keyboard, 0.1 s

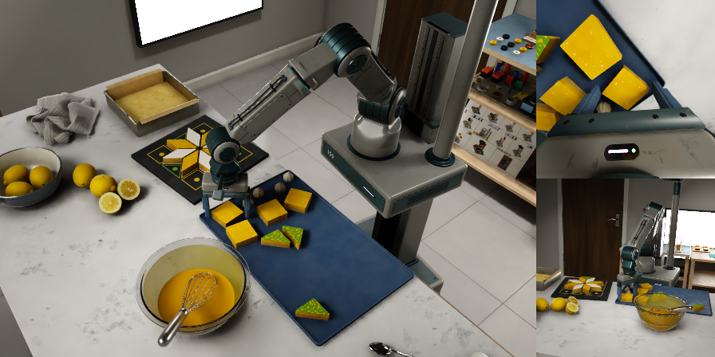R -102 976 951, 0 100 0, -100 0 2, 93. Base. Camera 1004, 0 67 74, 100 -1 0

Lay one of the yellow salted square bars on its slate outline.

> x22
